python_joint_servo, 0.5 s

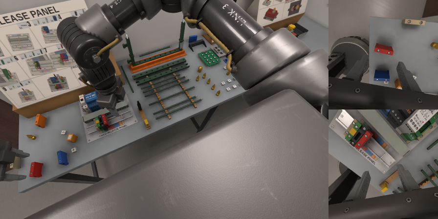R joints 103 -3 -109 102 -68 8 -43, 442 11 905, 1 0 -100, 84 -54 1, 59. L joints 109 58 -124 133 -70 -4 62, 373 368 886, -1 0 -100, 99 -16 -1, 62. Torso joints 712. Base. Camera 109 -28 1390, 43 -21 -88, -44 -90 0
right.servo_j([1.793, -0.047, -1.902, 1.785, -1.191, 0.133, -0.745])
right.gripper.move(0.059)
left.servo_j([1.899, 1.017, -2.161, 2.316, -1.229, -0.071, 1.078])
left.gripper.move(0.062)
torso.move(0.712)
base.move(0.000, 0.000, 0.000)

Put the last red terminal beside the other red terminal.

right.servo_j([1.855, 0.168, -1.920, 2.028, -1.187, 0.116, -0.068])
left.servo_j([1.840, 1.022, -2.176, 2.299, -1.200, -0.140, 1.041])
left.gripper.move(0.065)
torso.move(0.711)
